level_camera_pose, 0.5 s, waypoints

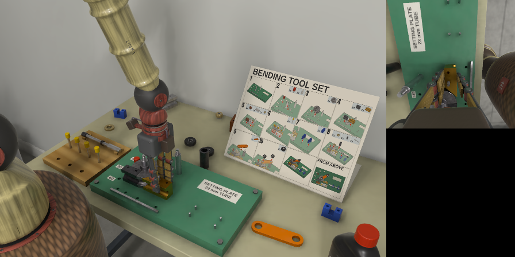R -109 679 759, 0 100 1, -54 1 -84, 30. Base. Camera 754, -2 55 83, 100 3 0
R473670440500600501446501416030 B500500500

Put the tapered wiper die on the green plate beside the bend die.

R473670440500600501446501416045
